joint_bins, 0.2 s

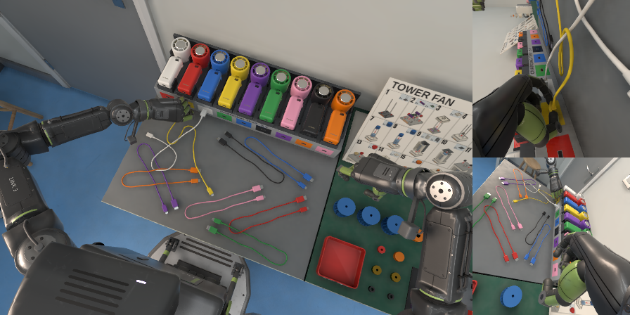R joints 85 72 -60 91 119 -91 -49, 429 -350 221, 0 0 -100, 28 96 1, 26, tips 16 19 106, 16 75 108, 6 44 74, -10 40 66, -21 39 60. L joints 70 60 -90 99 114 -12 -101, 568 191 32, 79 -10 -61, 6 99 -10, 4, tips 20 -34 106, 22 -61 108, 6 -45 62, -10 -43 56, -22 -42 50. Torso joints 336. Base. Camera 167 -133 951, 30 10 -95, 35 -94 1

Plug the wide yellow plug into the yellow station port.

128 128 128 128 128 128 128 69 128 128 128 128 128 128 128 128 128 128 128 128 128 128 128 139 125 117 125 122 124 144 0 129 126 126 129 130 126 128 128 128 128 128 128 128 128 128 128 128 128 128
